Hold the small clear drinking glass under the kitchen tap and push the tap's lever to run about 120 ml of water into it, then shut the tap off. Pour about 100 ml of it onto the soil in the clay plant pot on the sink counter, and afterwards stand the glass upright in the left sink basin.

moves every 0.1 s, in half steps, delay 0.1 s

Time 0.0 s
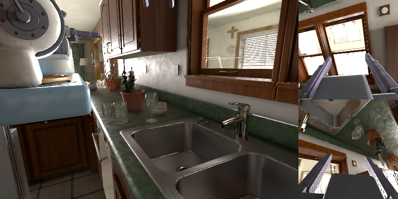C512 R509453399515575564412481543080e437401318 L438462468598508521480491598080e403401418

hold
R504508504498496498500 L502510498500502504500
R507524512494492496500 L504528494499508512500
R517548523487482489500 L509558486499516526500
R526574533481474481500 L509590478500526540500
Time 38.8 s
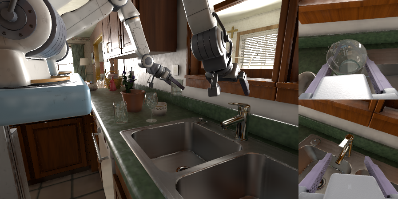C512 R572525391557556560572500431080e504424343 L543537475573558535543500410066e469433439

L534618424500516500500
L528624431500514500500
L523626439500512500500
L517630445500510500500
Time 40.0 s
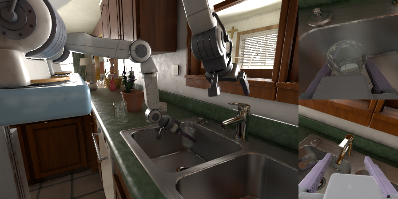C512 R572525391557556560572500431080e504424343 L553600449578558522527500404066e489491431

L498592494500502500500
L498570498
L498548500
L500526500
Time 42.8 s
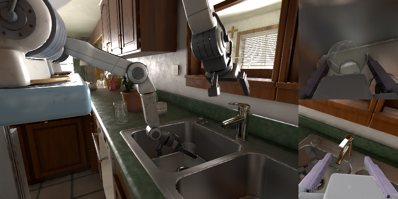C512 R572525391557556560572500431080e504424343 L553616449579558522527500404080e485508430

L484482495
L472466492
L460450490
L451434487
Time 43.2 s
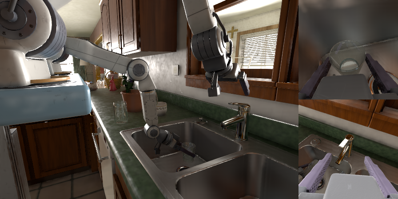C512 R572525391557556560572500431080e504424343 L550612447579558522527500404080e487503430

L445422485
L449404487
L457390488
L466376490
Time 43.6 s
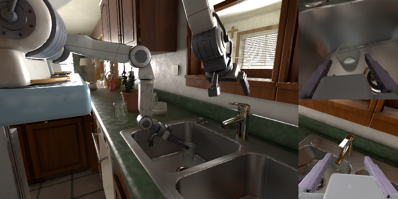C512 R572525391557556560572500431080e504424343 L541597445579558522527500404080e489487431

L472368492
L476364495
L478368495
L482384495
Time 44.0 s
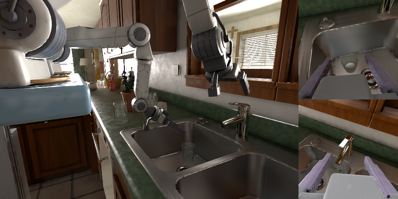C512 R572525391557556560572500431080e504424343 L537576444578558522527500404080e488465430

L484404495
L490432497
L492454498
L496476500
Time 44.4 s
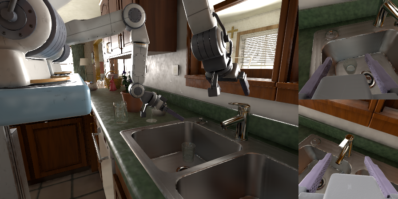C512 R572525391557556560572500431080e504424343 L535562443578558522527500404080e484452429

L498488500
hold
hold
hold
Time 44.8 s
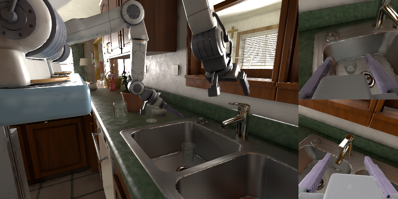C512 R572525391557556560572500431080e504424343 L535561443579558522527500404080e483451429

hold
hold
hold
hold
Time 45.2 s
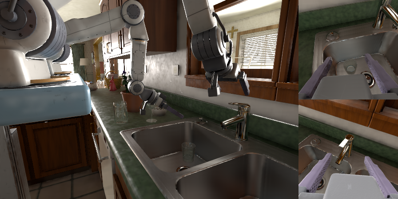C512 R572525391557556560572500431080e504424343 L535561443579558522527500404080e483451429

hold
hold
hold
hold
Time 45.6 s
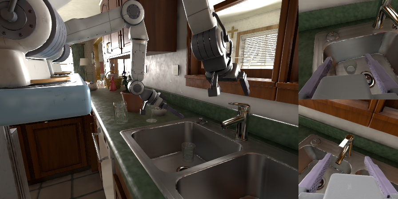C512 R572525391557556560572500431080e504424343 L535561443579558522527500404080e483451429

hold
hold
hold
hold
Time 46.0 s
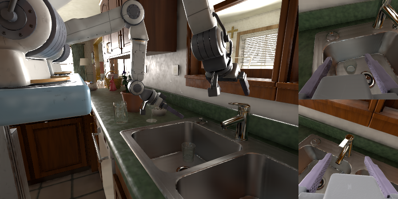C512 R572525391557556560572500431080e504424343 L535561443579558522527500404080e483451429

done
